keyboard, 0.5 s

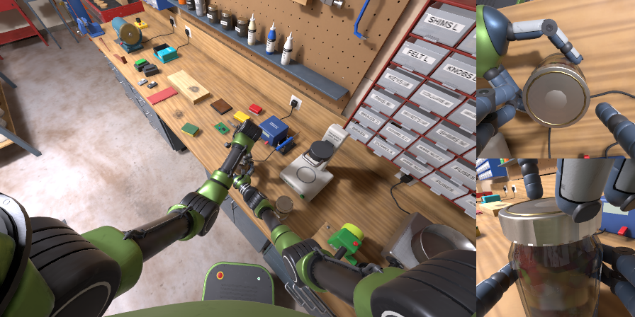R 15 853 531, -1 14 99, 100 0 1, 69, tips 0 -41 145, 12 44 146, -12 44 146. L 19 777 534, 3 100 -5, -42 5 91, 81, tips 0 49 145, 12 -49 146, -12 -48 147. Camera 919, 0 84 55, 100 0 0

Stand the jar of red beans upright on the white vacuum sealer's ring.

R> d9 r56 s7 e2 x15 L> d27 r67 w10 i3 q10 l9 x1
